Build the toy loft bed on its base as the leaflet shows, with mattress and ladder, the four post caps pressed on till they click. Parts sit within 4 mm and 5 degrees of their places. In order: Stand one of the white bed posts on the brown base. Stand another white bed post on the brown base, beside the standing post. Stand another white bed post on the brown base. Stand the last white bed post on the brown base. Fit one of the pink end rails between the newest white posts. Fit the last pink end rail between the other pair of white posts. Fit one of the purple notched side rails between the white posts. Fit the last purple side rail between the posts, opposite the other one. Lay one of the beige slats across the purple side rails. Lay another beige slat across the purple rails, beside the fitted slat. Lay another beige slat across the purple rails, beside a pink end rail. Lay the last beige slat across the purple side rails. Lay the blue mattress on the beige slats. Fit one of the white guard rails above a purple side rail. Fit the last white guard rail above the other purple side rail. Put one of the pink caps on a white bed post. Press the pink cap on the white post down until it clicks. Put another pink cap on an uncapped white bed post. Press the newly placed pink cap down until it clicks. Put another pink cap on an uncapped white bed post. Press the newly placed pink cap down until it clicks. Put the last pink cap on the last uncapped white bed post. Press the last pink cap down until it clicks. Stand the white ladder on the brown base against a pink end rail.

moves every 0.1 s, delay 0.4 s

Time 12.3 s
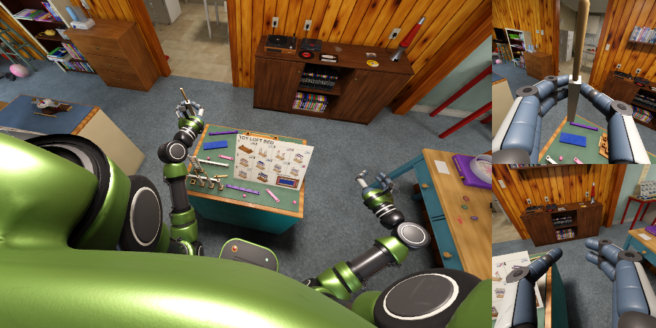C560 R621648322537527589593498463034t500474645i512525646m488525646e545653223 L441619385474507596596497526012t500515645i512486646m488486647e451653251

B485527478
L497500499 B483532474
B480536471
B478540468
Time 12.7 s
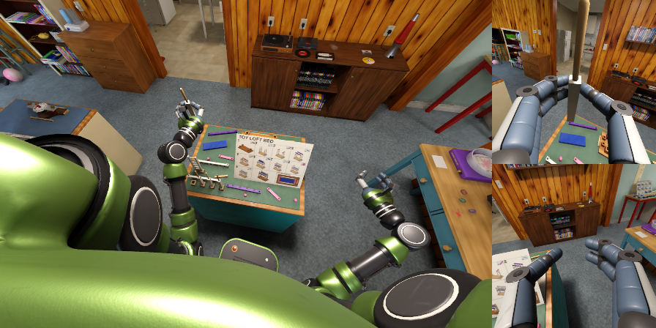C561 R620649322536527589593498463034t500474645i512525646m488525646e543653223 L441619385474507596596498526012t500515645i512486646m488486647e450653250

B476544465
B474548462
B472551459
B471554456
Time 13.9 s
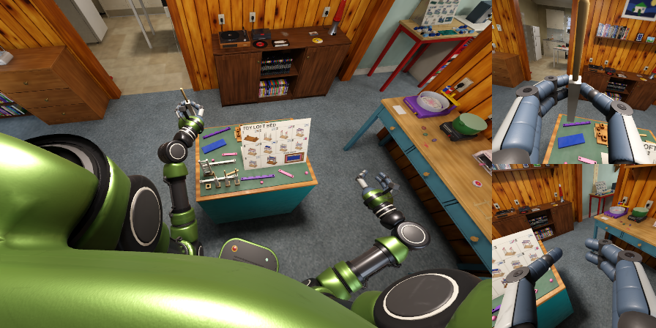C560 R621648322536527589593498463034t500474645i512525646m488525646e548653225 L441619386474507596596497526012t500515645i512486646m488486647e454653251

B465565447
B466565448
B467564450
B467563451
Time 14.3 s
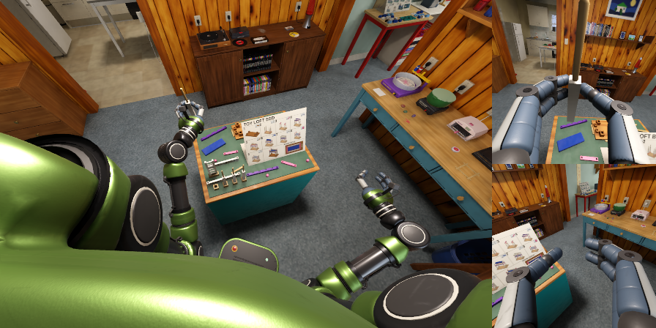C560 R621648322536527589593498463034t500474645i512525646m488525646e548653225 L441619386474507596596497526012t500515645i512486646m488486647e454653251

B468560452
B469558453
B471555456
R501500500 B472552458
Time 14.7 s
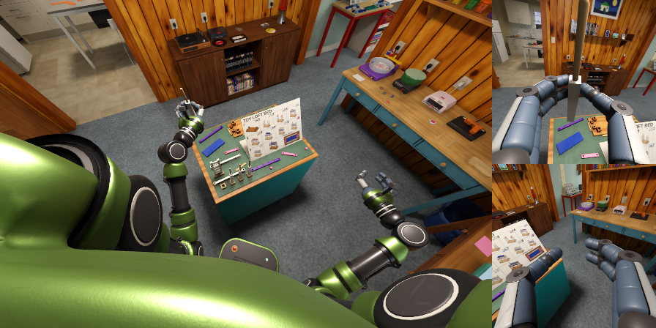C560 R621648323536527589593498463034t500474645i512525646m488525646e548653226 L441619386474507596596497526012t500515645i512486646m488486647e454653251

B473549461
B475546463
B477542467
B480537470
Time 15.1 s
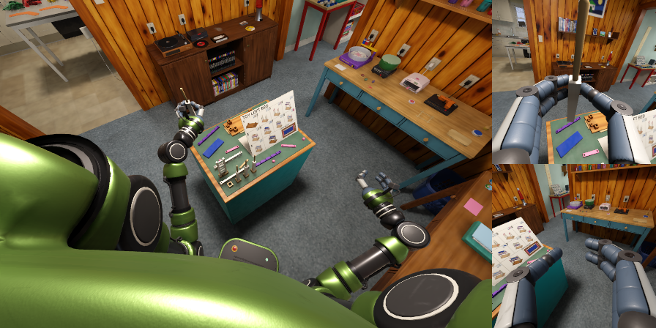C560 R621648322537527589593498463034t500474645i512525646m488525646e548653225 L442619386474507596596497526012t500515645i512486646m488486647e454653251

B482532474
B484528477
B487524481
B490519485
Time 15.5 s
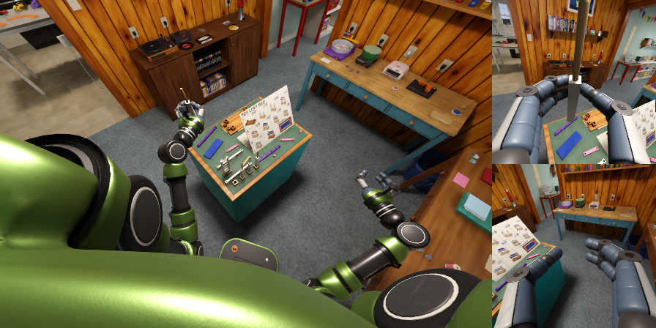C560 R621648322537527589593498463034t500474645i512525646m488525646e548653224 L442619386474507596596497526012t500515645i512486646m488486647e454653251

B492513489
B494508493
B498504497
B500503498
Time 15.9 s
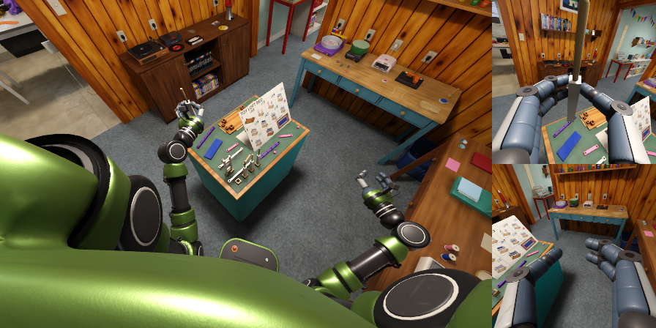C560 R621648322537527589593498463034t500474645i512525646m488525646e546653224 L442619386474507596596497526012t500515645i512486646m488486647e452653251

B499506496
B498511492
B497517488
B496522485
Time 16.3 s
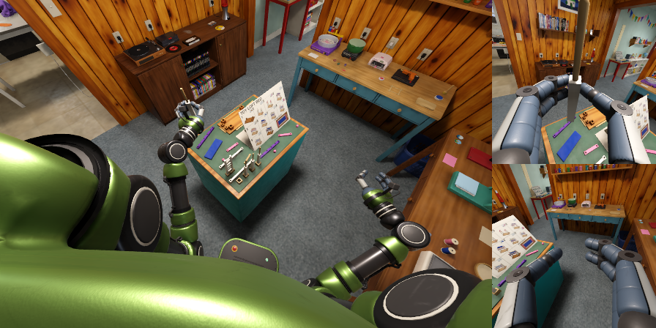C560 R621648322537527589593498463034t500474645i512525646m488525646e545653223 L442619386474507596597497526012t500515645i512486646m488486647e452653251

B496527482
B495531479
B495535476
B494539473
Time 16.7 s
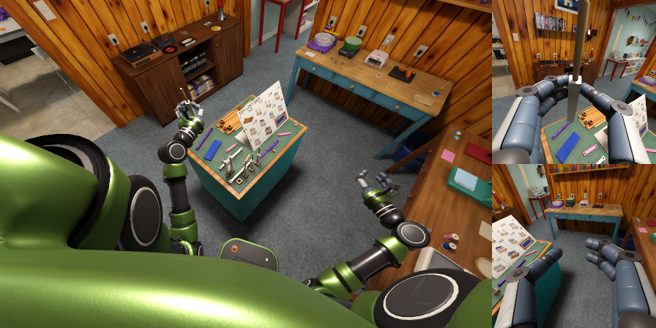C560 R620649322536527589593498463034t500474645i512525646m488525646e544653223 L441619385474507596596498526012t500515645i512486646m488486647e450653250

B494544470
B493548468
B493552465
B492555462
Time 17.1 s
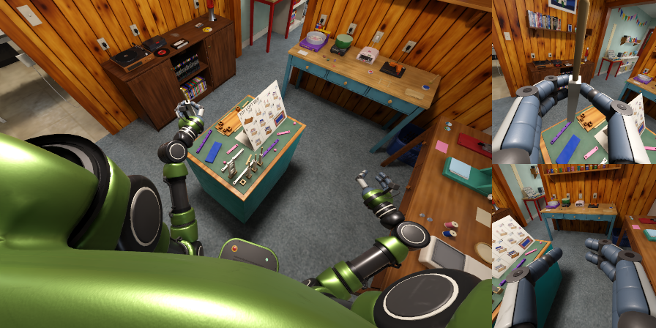C560 R621648322536527589593498463034t500474645i512525646m488525646e546653224 L441619386474507596596497526012t500515645i512486646m488486647e452653250

B492558460
B491561459
B491563457
B491565455
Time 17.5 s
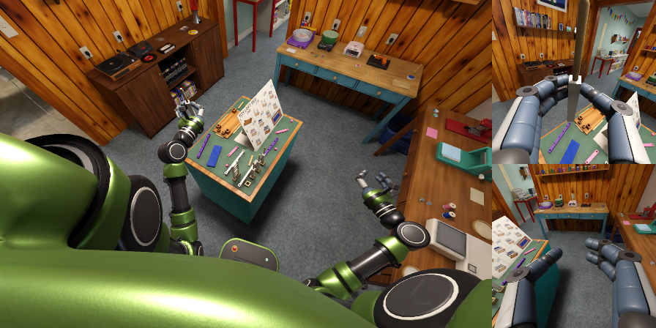C560 R620648322536527589593498463034t500474645i512525646m488525646e547653224 L441619386474507596596497526012t500515645i512486646m488486647e453653250

B492567454
B491569453
B491570453
B491571452
